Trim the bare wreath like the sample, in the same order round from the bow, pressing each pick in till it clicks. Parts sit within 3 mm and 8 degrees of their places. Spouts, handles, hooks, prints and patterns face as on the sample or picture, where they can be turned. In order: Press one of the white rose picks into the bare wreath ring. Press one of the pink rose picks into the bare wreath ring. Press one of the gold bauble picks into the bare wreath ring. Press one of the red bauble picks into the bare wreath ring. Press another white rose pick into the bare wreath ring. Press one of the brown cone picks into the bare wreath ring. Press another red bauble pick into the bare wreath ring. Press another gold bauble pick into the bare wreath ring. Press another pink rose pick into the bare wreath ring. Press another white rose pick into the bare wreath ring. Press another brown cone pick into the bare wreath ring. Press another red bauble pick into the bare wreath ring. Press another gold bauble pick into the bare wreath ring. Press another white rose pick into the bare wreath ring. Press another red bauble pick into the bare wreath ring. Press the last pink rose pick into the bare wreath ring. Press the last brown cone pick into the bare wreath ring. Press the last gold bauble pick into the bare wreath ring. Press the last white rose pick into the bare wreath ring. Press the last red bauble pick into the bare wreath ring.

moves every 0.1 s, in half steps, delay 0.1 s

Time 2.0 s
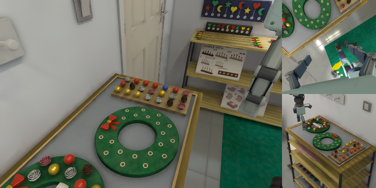C537 R555546313500600500566500575138e635440315

hold
B504500500
B515499500
B530498500
B543498500
B553497500
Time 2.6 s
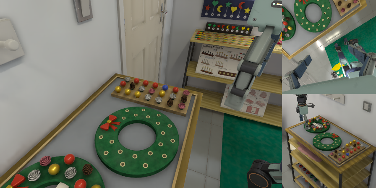C537 R549546318500600500566500575138e630440319

B558497500
B560497500
B557497500
B551497500
B541498499
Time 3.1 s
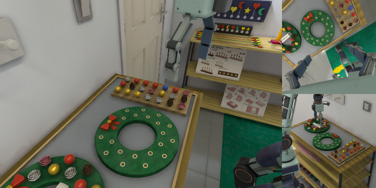C537 R526546341500600500566500575138e608440341

B528498499
B513499500
hold
hold
hold
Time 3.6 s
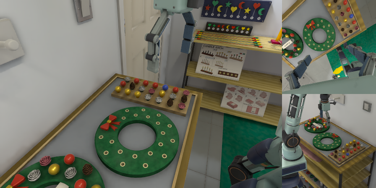C537 R519546348500600500566500575138e599440350

hold
hold
hold
R495508517500484500460
R489518538500470500460
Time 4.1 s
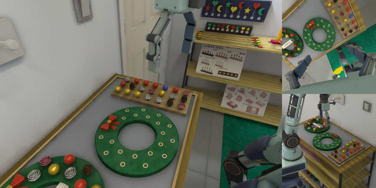C537 R519546348500600500565500576138e599440350

R482530562500464500460
R479538576500464500460
R475546584500464500460
R473550589500464500460
R474556591501464502460
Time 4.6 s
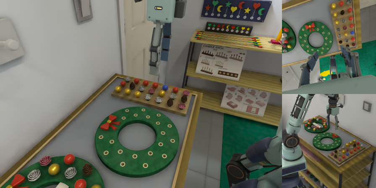C537 R514556366501600499535500594083e592444360

R476558590503464501460
R476560586503464501474
R475564582501464502500
R477568581501464502500
R477570577503464501500
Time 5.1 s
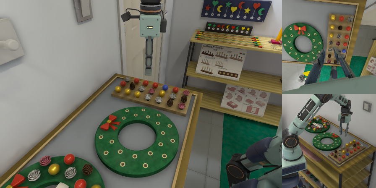C537 R507573390501600499502501600035e582457378

R480572567503464501500e474562556
R483570557501464502500
R488556543501466502500
R493538526503468501500
R495520510503480501500
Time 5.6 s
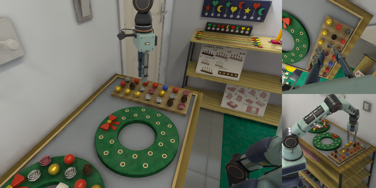C537 R502591406500600499469501595036e576473392

hold
R500500500500498500500
hold
hold
hold
hold
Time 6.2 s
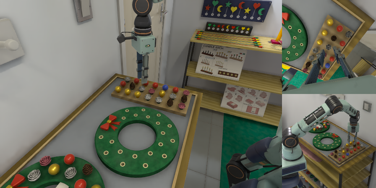C537 R502592407500600500462500593036e575475393

hold
R499498498
hold
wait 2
R499522498
R499544498
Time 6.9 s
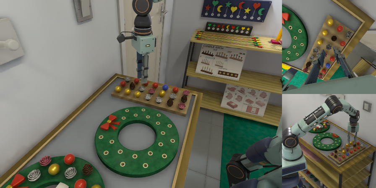C537 R502592406500600500463500593036e575475393

R499554498
R500548500
R500532500
R500518500
hold
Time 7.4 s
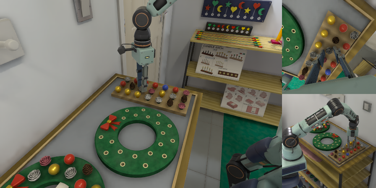C537 R502603406501600500463500593035e571481395

hold
R500500500500500500481
hold
hold
hold
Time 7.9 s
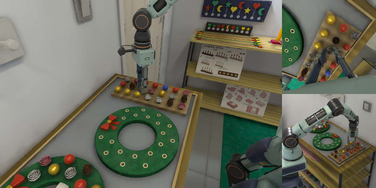C537 R502604406500600500463500593029e571481395

hold
hold
R500496500
R500480500
R499460498
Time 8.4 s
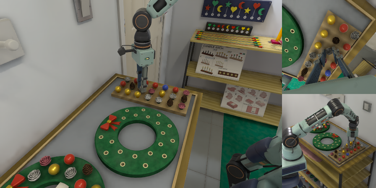C537 R502604406500600500463500593026e571481395

R496440489
R490432474500498500500
R481448447500496500500
R471474426500496500500
R465492415500496500500e474496471
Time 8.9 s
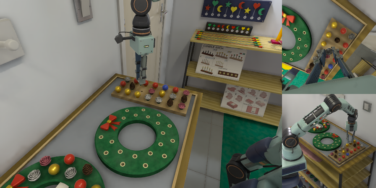C537 R500590400500600500461500592026e574473390

R466498412500496500500
R468500414500494500500
R468500412
R466500414498496501500
R468502420498496501500
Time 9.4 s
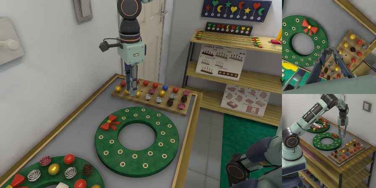C537 R491589376500600501457499591026e565472380

R474502435498496501500
R481500454500496500500
R492498477
hold
R500500500498500501500
